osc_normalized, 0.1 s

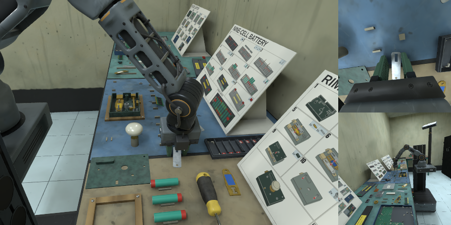R -8 -481 817, 26 0 -97, -1 -100 0, 32. Base. Camera -488 -370 1225, 85 -15 -51, -15 -99 4

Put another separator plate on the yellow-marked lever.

[-0.001, 0.002, -0.006, 0.000, 0.000, 0.000, 0.32, 0.000, 0.000, 0.000]
